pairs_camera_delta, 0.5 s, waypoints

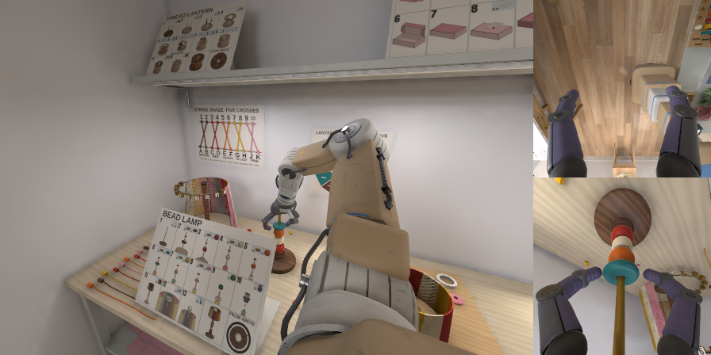R 45 186 795, -13 77 63, -94 11 -33, 58, tips 0 -37 137, 0 38 138. L -518 372 -170, 0 95 33, 36 -30 88, 126, tips 0 75 146, 0 -74 147. Base. Head -69 19. Camera 593, 0 -95 -33

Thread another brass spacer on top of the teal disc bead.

R: position x=+45 y=-7 z=-82 rotation rx=+0.0 ry=+13.1 rz=+4.5 grip=+1 thumb thumb_x=+0 thumb_y=-1 thumb_z=+0 index index_x=+0 index_y=+0 index_z=+1 | L: position x=+0 y=+0 z=-1 | base forward=+0 left=+0 turn_left=+0.0 | head pan=+0.0 tilt=+0.2
